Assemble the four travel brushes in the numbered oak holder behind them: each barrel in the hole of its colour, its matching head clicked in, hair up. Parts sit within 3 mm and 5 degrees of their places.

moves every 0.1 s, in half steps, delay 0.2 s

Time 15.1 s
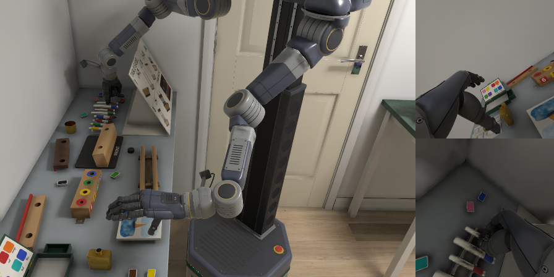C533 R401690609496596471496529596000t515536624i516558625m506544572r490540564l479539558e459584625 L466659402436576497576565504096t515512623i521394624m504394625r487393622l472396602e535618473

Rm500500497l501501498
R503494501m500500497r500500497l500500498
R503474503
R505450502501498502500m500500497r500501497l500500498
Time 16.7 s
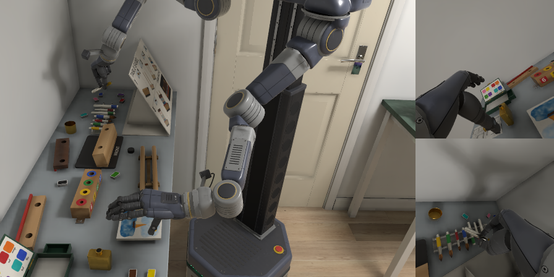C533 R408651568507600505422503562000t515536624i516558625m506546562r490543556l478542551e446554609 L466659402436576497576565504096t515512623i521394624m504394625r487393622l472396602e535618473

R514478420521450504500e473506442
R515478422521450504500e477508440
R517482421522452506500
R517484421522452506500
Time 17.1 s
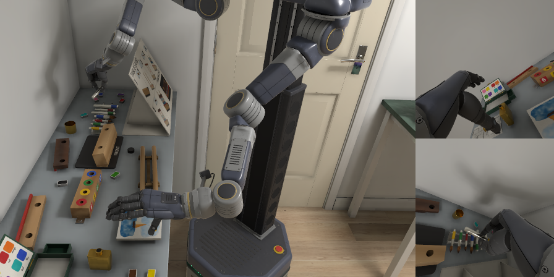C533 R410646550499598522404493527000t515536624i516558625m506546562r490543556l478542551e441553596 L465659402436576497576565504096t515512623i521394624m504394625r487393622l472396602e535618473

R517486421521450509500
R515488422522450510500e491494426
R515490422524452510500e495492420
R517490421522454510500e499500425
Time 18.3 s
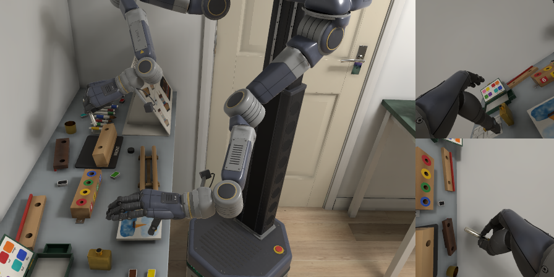C533 R416642499439570537436485425000t515536624i516558625m506546562r490543556l478542551e437560558 L466659402435576497576565504096t515512623i521394624m504394625r487393622l472396602e535617473

R514526403520454522500e513558460
R512536400518454523500e518566460
R508548401515458524500e523582467
R505564409512462523500e529590471
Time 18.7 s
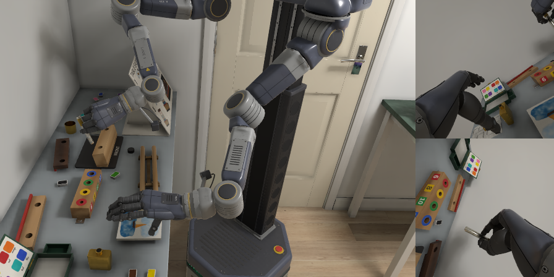C533 R418647473416551520473492404000t515536624i516558625m506546562r490543556l478542551e441574545 L466659402436576497576565504096t515512623i521394624m504394625r487393622l472396602e535618473

R501580430510468520500e534586473
R494582450508476514500e535580481
R494572474503486507500
R492556492501494502500
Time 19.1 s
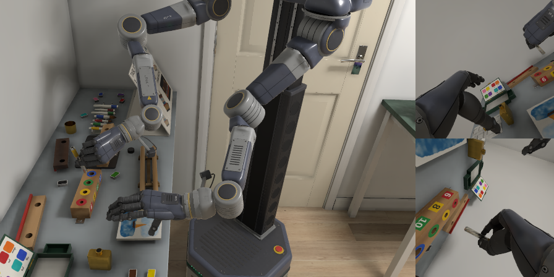C533 R418661457407537504495498400000t515536624i516558625m506546562r490543556l478542551e446588540 L466659402435576497576565504096t515512623i521394624m504394625r487393622l472396602e535618473

R496530500
hold
hold
hold
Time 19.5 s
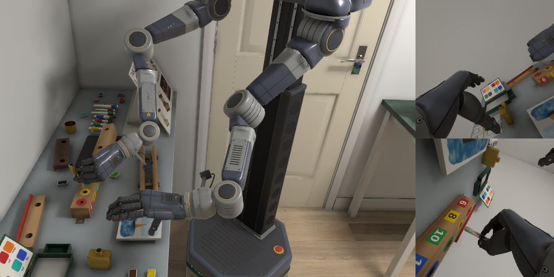C533 R417671455406535501499499400000t515536624i516558625m506546562r490543556l478542551e451598537 L466659402435576497576565504096t515512623i521394624m504394625r487393622l472396602e535618473

hold
hold
R499498503
hold
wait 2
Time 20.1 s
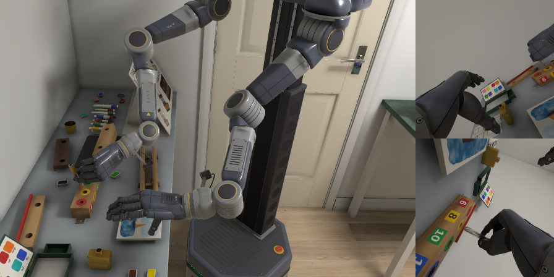C533 R416671455407536501499499400000t515536624i516558625m506546562r490543556l478542551e451598538 L466659402435576497576565504096t515512623i521394624m504394625r487393622l472396602e535618473

R503508501498500501500
R506516500497500499500
R506520500497500499500
R504518500
R503512503t502510496
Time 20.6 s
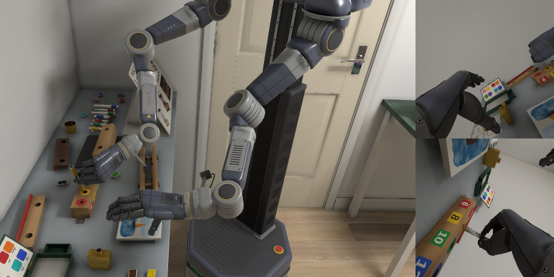C533 R417673454407536500499498400000t515536624i516558625m506546562r490543556l478542551e453601537 L466659402435576497576565504096t515512623i521394624m504394625r487393622l472396602e535618473

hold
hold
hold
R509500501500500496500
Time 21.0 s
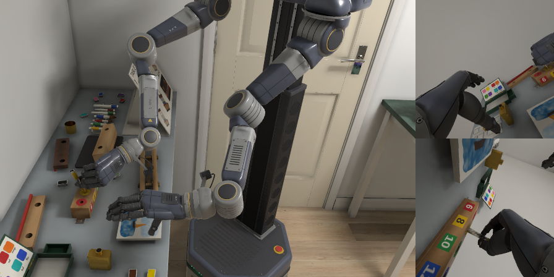C533 R417675455407536500499497400000t515536624i516558625m506546562r490543556l478542551e454602537 L466659402435576497576565504096t515512623i521394624m504394625r487393622l472396602e535618473

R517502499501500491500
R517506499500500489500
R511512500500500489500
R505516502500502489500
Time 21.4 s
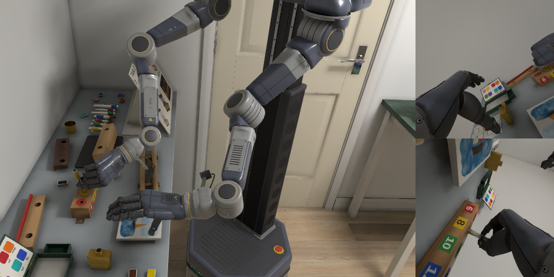C533 R419676454408539500499498400000t516537624i516558625m506546562r490543556l478542551e453602537 L466659402435576497576565504096t515512623i521394624m504394625r487393622l472396602e535618473

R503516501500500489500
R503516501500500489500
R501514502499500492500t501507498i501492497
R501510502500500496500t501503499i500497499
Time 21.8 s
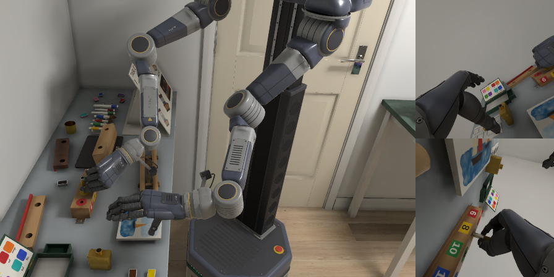C533 R420680454412547500498498400000t515536624i516558625m506546562r490543556l478542551e454603538 L466659402435576497576565504096t515512623i521394624m504394625r487393622l472396602e535618473

Rt501499500i500501500
Rt501498500i500502500
Rt501497500i500504500
hold
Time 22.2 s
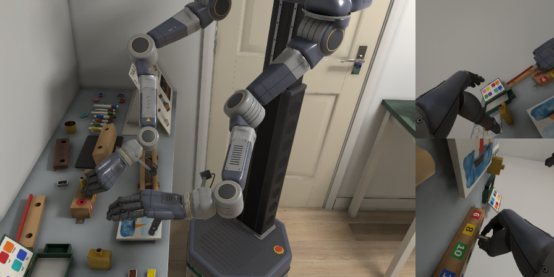C533 R420682454413550501498498400002t515535624i516559625m506546562r490543556l478542551e454603538 L466659402435576497576565504096t515512623i521394624m504394625r487393622l472396602e535618473

hold
Rt500498500m500499505r500498504l501498504
R505494502i500501500m500498507r500499503l500499503
R520482502t500498500m500497506r500498507l501498506e496488495
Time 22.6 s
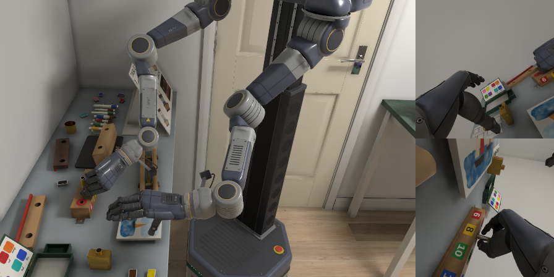C533 R420682454413550501498498400006t515533624i516562625m506545562r490543556l478542551e454603538 L466659402435576497576565504096t515512623i521394624m504394625r487393622l472396602e535618473

R536466504m500499505r500499504e490480498
R544442512i499500500m500500505r500500504l500500503e479470511
R540420522m500501504r500500502l500500502e467458520
R515408537t500499501m500500502r500500502e458446535
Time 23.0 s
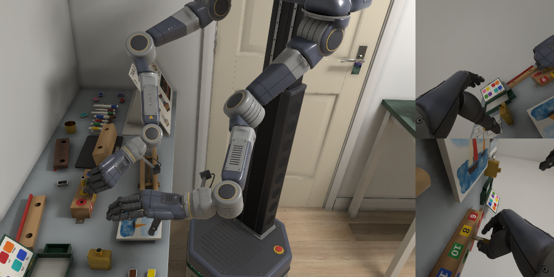C533 R425678454413550500498498400007t515531624i516563625m506543569r490541562l478539556e452601538 L466659402435576497576565504096t515512623i521394624m504394625r487393622l472396602e535618473

R488404548m500500502r500500502e453436552
R465408556r500500502l501500501e454430565
R451414560r500499501e460432571
R445418560r500499501e468432574
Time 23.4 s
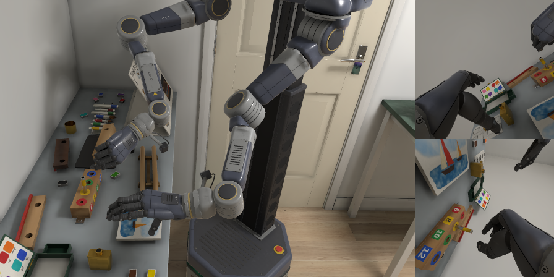C533 R428659461413550500498498400009t515530624i515563625m507543573r490541564l478539558e443589546 L466659402435576497576565504096t515512623i521394624m504394625r487393622l472396602e535618473

R446424557e477432570
R455434547
R466448538
R483470520
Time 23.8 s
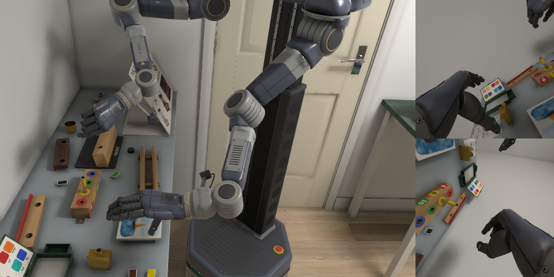C533 R415640476413550500498498400009t515529625i515563625m507543574r490540566l479539559e436571566 L466659402435576497576565504096t515512623i521394624m504394625r487393622l472396602e535618473

R496490506
hold
hold
hold
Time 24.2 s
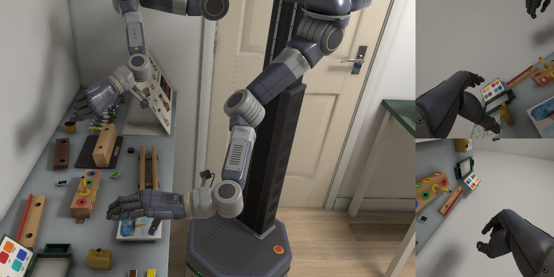C533 R412634479413550500498498400009t515529625i515563625m507543574r490540566l479539559e435568570 L466659402435576497576565504096t515512623i521394624m504394625r487393622l472396602e535618473

hold
R500500504499502498500
R488508518497510493500e501500502
R467522544494524485500e500502515
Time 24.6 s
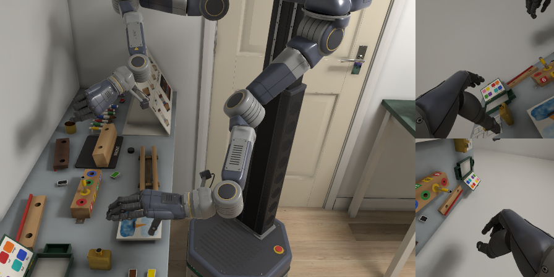C533 R412635480414551501498498400009t515529625i515563625m507543574r490540566l479539559e435568570 L466659402435576497576565504096t515512623i521394624m504394625r487393622l472396602e535618473

R446538577489542474500e499506533
R432552611483562464500e500506546
R425562642476580458500e503512559
R430570668469594457500e507514569
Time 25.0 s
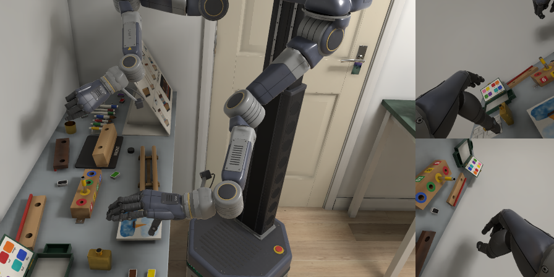C533 R401644496428567521466493406009t515530625i515563625m507543574r490540566l479539559e435568577 L466659402435576497576565504096t515512623i521394624m504394625r487393622l472396602e535618473

R443574691462608457500e512508575
R462574705460620461500e518508579
R485570706458630468500e524516577
R506564701459636474500e528516577
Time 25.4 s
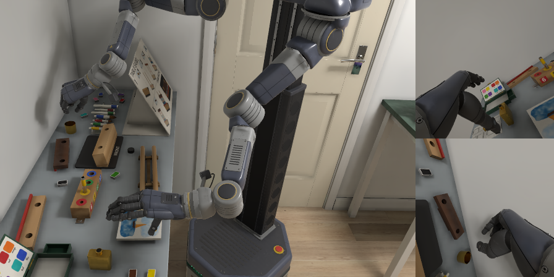C533 R390661538481591536407495464009t515530625i515563625m507543574r490540566l479539559e438571594 L466659402436576497576565504096t515512623i521394624m504394625r487393622l472396602e535618473

R525556689459636480500e534514575 Le499502498
R539548670466632486500e538514571
R547538647473624492500e539510562
R551534622478610494500e534512549
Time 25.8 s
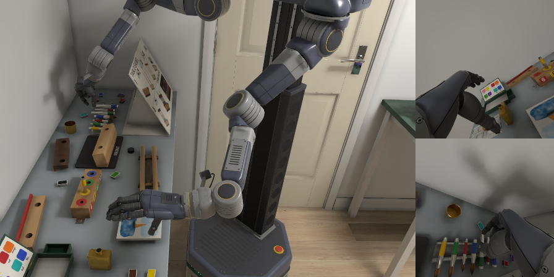C533 R394673575517598507414511551009t515530625i515563625m507543574r490540566l479539559e444573608 L465659402436576497576565504096t515512623i521394624m504394625r487393622l472396602e535619473

R547524597483594496500e533510543
R542518574488576496500e526508530
R532512550492554497500e517506519
R518504527497532499500e511504511
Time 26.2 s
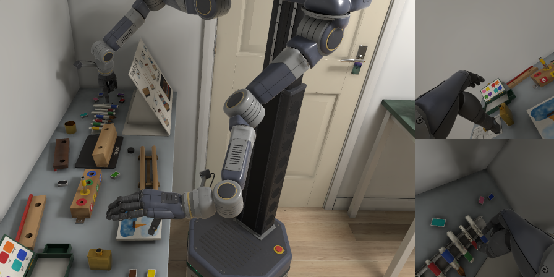C533 R405681599514596476476526594009t515530625i515563625m507543574r490540566l479539559e453575621 L466659402436576497576565504096t515512623i521394624m504394625r487393622l472396602e535618473

R509498511e503500503
R503498501500502500500
hold
hold
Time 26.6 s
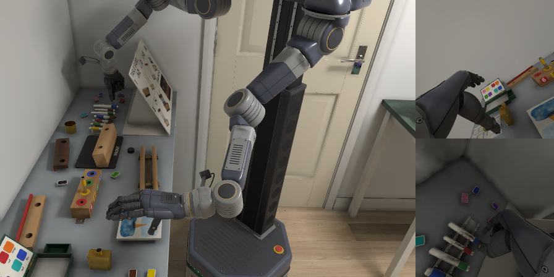C533 R408682604510595471497529596009t515530625i515563625m507543574r490540566l479539559e456576624 L466659402435576497576565504096t515512623i521394624m504394625r487393622l472396602e535618473

hold
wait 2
R506498498
hold
hold
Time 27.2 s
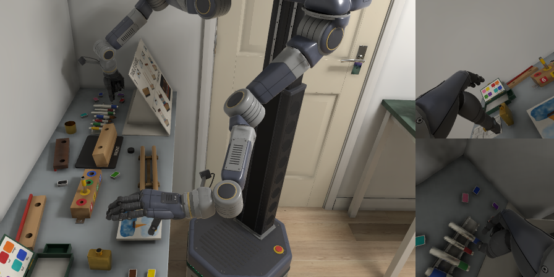C533 R408682604510595471497529596009t515530625i515563625m507543574r490540566l479539559e456576624 L466659402436576497576565504096t515512623i521394624m504394625r487393622l472396602e535618473

hold
R490508498499502509500e509518505
R480518493499504518500e514534507
R482526493499506518500
R485526491499506513500
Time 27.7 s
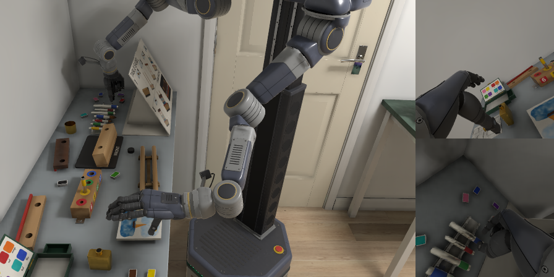C533 R406684603505596471496529596009t515530625i515563625m507543574r490540566l479539559e458580625 L466659402436576497576565504096t515512623i521394624m504394625r487393622l472396602e535618473

R490522491499502509500
R496514495
R501506497
hold
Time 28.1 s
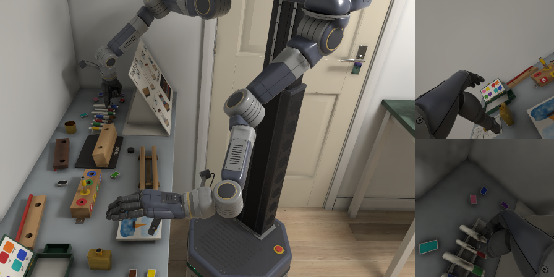C533 R402689601496595470496530595009t515530625i515563625m507543574r490540566l479539559e457584624 L466659402436576497576565504096t515512623i521394624m504394625r487393622l472396602e535618473

hold
R503498501t500505500i501496500
Rt500506500i501495500
Rt500506500
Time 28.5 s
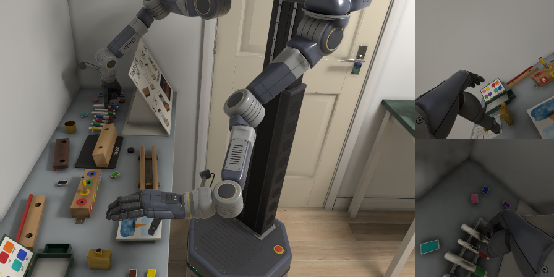C533 R402690601496595470496529595008t515530625i515563625m507543574r490540566l479539559e457584623 L466659402436576497576565504096t515512623i521394624m504394625r487393622l472396602e535618473

Rt500502499i500497500
Rt500505498i500496499m500501499
Rt501509497i501492497m500500497r500500498l500500498
Rt501513496i502489496r500500497
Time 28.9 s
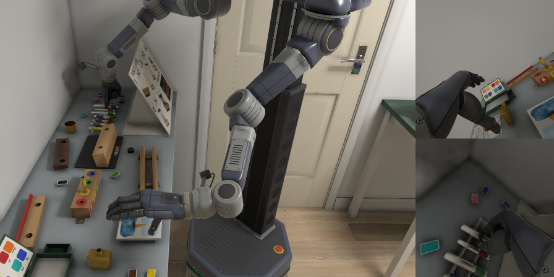C533 R402690601496595470496529595003t515533625i516560626m507543574r490540566l479539559e457584623 L466659402436576497576565504096t515512623i521394624m504394625r487393622l472396602e535618473

Rm500500497l501500497
Rm500500497r500500497
Rm500500497r500500497l501501498
Rm500500497l500500498
